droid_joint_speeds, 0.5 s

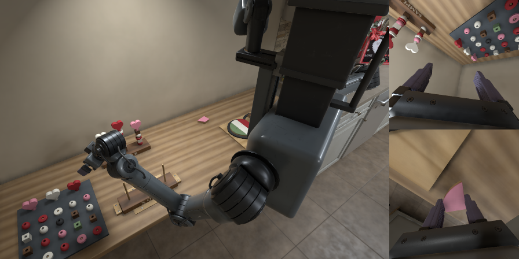R joints 79 123 -108 95 -62 3 -147, 78 -704 55, 0 0 -100, 48 -88 0, 46. L joints 28 -5 18 121 -25 -103 21, 578 332 298, 70 11 -71, -27 95 -12, 94. Torso joints 548. Base. Camera -63 548 903, 46 -61 -64, -80 -59 -1

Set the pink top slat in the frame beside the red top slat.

[0.16, -0.30, 0.11, 0.19, -0.24, -0.16, 1.08, 0.61, 0.00, 0.00, 0.00, 0.00, 0.00, 0.00, 0.00, 0.00, 0.001, 0.000, 0.000, 0.000]
